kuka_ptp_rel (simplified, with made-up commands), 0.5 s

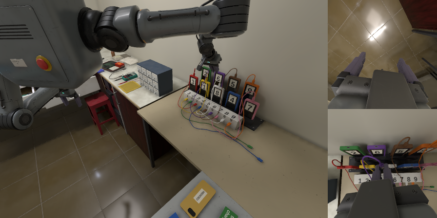R joints 29 96 -45 107 -50 -28 129, 443 -629 278, 44 -39 -81, -55 -83 10, 11. L joints -31 -2 8 129 14 -99 -22, 247 305 85, 0 0 -100, 0 -100 0, 94. Torso joints 486. Base. Camera -455 -503 672, 76 18 -62, 19 -98 -5

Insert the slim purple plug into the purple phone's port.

R: PTP_REL {A1 0.21, A2 -9.46, A3 0.91, A4 -11.97, A5 9.85, A6 -5.30, A7 -5.39}
R: GRIP(0.1)
